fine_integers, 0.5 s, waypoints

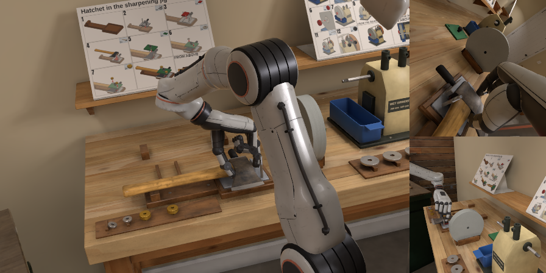R 216 -480 69, -19 15 -97, -87 -48 10, 34, tips 18 29 177, 20 104 178, 9 64 89, -14 61 79, -31 59 72. Base. Camera 142 664 743, 13 -88 -45, -99 -10 -10
21605,-48046,6936,-26545,15831,3738,3392,1803,2857,17674,1985,10396,17807,920,6361,8860,-1432,6068,7916,-3139,5949,7202,0,0,0

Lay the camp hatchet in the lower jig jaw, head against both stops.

21047,-48502,7136,-26742,16027,4126,4244,2453,2177,17651,2032,10902,17808,920,6279,10204,-1415,5727,9029,-3047,5628,8071,13,20,4
